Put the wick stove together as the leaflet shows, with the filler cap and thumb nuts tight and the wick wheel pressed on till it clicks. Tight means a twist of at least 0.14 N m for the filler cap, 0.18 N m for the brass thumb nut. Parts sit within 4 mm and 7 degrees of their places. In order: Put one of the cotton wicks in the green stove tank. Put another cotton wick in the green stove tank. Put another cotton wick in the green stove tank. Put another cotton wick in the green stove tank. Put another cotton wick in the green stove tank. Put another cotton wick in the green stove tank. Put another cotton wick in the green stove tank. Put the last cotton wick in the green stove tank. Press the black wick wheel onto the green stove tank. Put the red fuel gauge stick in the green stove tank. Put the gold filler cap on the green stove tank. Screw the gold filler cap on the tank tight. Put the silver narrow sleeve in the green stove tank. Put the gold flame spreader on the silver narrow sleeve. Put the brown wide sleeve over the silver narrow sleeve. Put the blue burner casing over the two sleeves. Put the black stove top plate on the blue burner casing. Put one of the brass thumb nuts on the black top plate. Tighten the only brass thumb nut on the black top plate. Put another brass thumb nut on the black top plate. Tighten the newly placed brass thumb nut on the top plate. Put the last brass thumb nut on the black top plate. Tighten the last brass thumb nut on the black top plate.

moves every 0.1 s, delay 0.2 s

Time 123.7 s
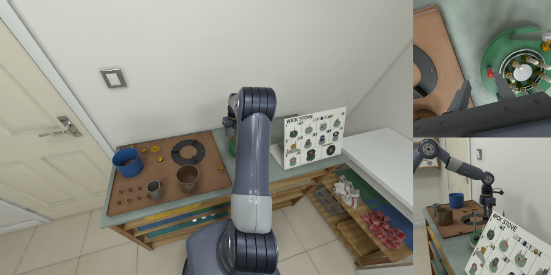C546 R534655408500600500594500533047e532555334 E484545

R446501487500484500500
R448503487500484500500
R448504487499484501500
R448505487499483501500
R448506488500483501500
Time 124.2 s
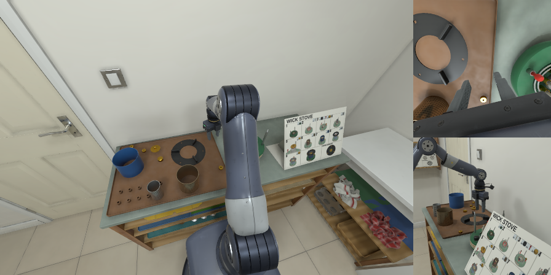C546 R508655402501600500583499556047e522553331 E484545

R448506487500482500500
R449506488500482500500
R449507488500483501500
R448508488500483501500
R449509488500483501500
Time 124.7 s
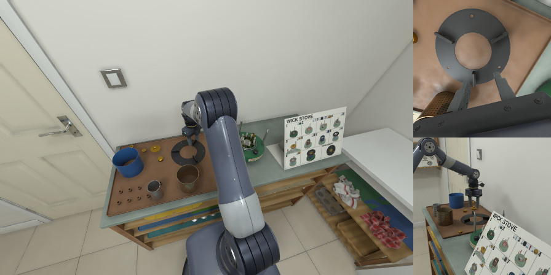C546 R480659396501600500560500580047e508555330 E484545

R449510488500483501500
R450511488500484500500
R450512487500484500500
R450514488500485501500
R453516489501487501500
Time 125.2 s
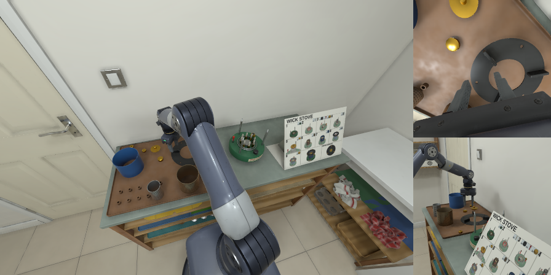C546 R448666389501600500529500596047e489564329 E484545

R462519491501489501500
R474521493500493501500
R487517496
R497507498500499500500
hold
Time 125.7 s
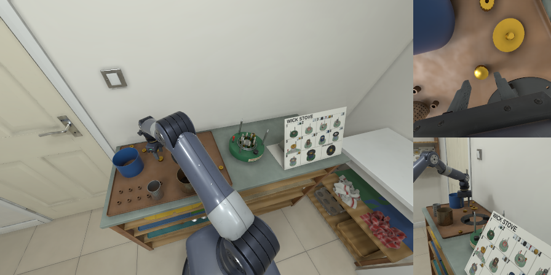C546 R431675385500600500513500599047e480574329 E484545

R501499500
hold
hold
hold
hold
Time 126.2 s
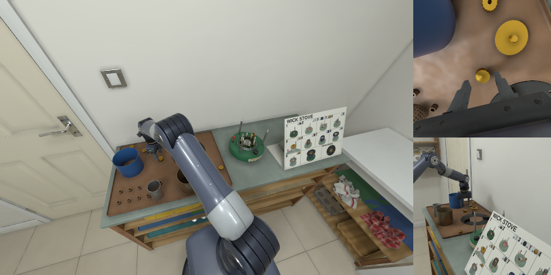C546 R430676385500600500512500599047e478576329 E484545

R503498499
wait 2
R501499500
hold
R501500500
R502507499
R502515499
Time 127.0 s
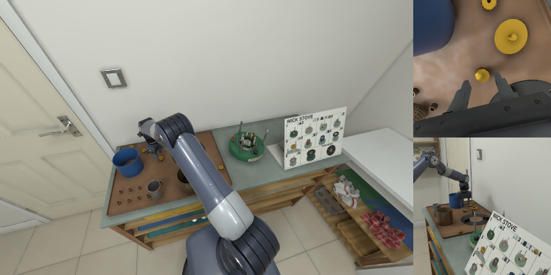C546 R430676385500600500512500599047e479575329 E484545

R502518499
R502515499
R502508499
hold
hold
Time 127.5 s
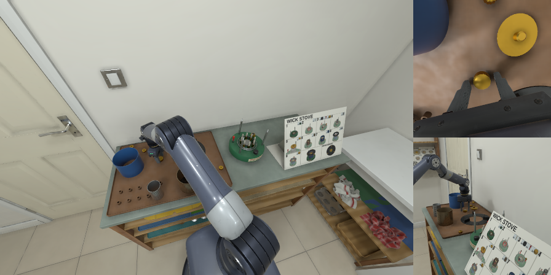C546 R431684384500600500512500599047e477579331 E484545

R501499500500500501460
R500499499500500500460
R501499499500500500460
R501499499500500500461
hold
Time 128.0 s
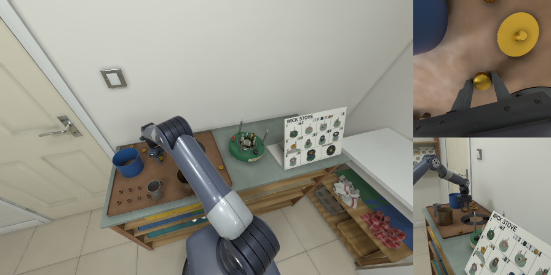C546 R431684384500600500512500599034e477579331 E484545

hold
R502497500
R506489500
R513479501500499500500
R528476503500496500500
R542477506500492500500
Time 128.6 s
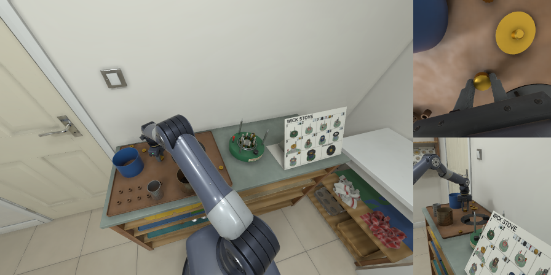C546 R432681385500600500512500599032e478578330 E484545

R550479507500490501500
R553481507500490500500
R553483507500489500500
R553484509500488500500
R554484510500488500500
